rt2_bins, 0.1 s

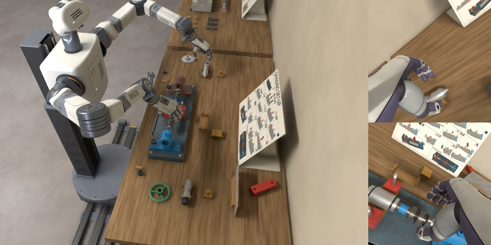R 489 -96 149, 0 16 -99, 100 -1 0, 61, tips 15 9 124, 21 84 125, 4 85 125, -13 84 122, -27 87 109. L 592 360 146, 0 -4 -100, -100 1 0, 49, tips 15 -15 124, 23 -79 126, 7 -79 125, -10 -40 66, -21 -39 60. Base. Camera 691 -1041 1145, -10 67 -74, 99 14 0

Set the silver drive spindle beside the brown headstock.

0 128 128 128 128 128 128 94 128 128 128 128 128 128 128 128 128 128 128 128 128 128 128 133 140 120 128 128 128 123 128 128 128 128 128 128 128 128 128 128 128 128 128 128 128 128 128 128
